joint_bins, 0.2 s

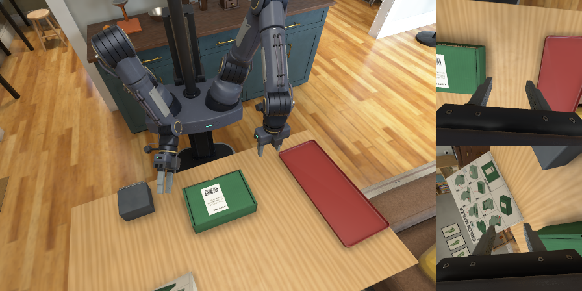R joints -29 45 -10 127 46 -57 -103, 515 -133 181, 85 -21 -48, -43 26 -87, 50. L joints -10 22 -16 105 -17 53 17, 439 259 211, 1 0 -100, -19 98 -1, 60. Torso joints 549. Base. Camera 924 43 901, -62 4 -78, 15 99 -6

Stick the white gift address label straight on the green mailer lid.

done
